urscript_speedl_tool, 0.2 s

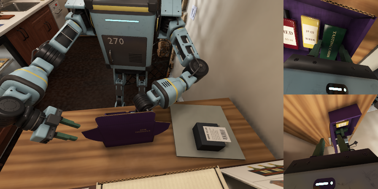R -250 467 223, 64 76 8, -11 -2 99, 41. L 13 630 333, 0 100 1, 99 0 13, 54. Base. Camera 1495, 2 74 67, 100 -2 0

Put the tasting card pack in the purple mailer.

speedl(in_tool([0.000, 0.000, 0.000, 0.00, 0.00, 0.00]), a=5) # right
rq_move(161) # right
speedl(in_tool([0.000, 0.000, 0.097, 0.00, 0.00, 0.00]), a=5) # left
rq_move(136) # left
set_base([0.000, 0.000, 0.00])
